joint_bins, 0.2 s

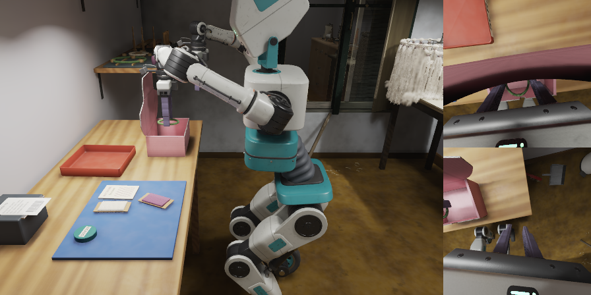R joints 141 62 -111 110 -60 105 -118, 364 -307 990, 0 0 -100, -25 -97 0, 30. L joints 118 2 -103 76 -60 87 -105, 450 -37 917, 0 1 -100, 10 -99 -1, 69. Torso joints 217. Base. Camera 119 1189 1351, 8 -91 -40, -100 -9 0

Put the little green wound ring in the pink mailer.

128 128 128 128 128 128 128 60 127 122 127 121 129 128 127 134 129 128 128 128
